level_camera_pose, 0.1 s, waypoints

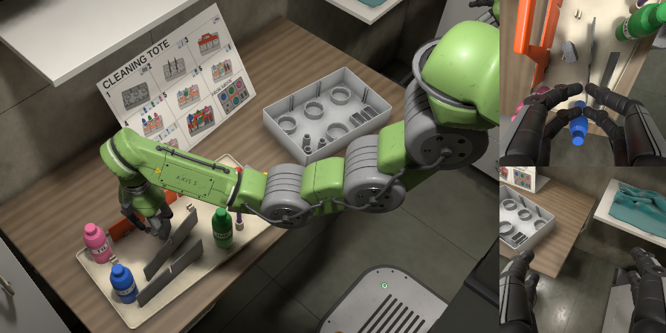R 572 945 1200, -64 67 39, 36 -18 91, 126, tips 18 -74 147, 18 74 147, -18 74 147, -18 -74 147. L -224 1031 623, 1 100 3, 86 0 -51, 2, tips 18 10 144, 18 -8 144, -18 -8 144, -18 8 144. Base. Camera 1204, 0 80 60, 100 1 0
R643736550436567539536482591126t500500500i500500500m500500500r500500500 L444758406501600503586500449002t500500500i500500500m500500500r500500500 B500500500

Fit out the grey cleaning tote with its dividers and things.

R643736550437567539536481591126 L449765401494600493581501441011t500504502i500494503m500494503r500506503
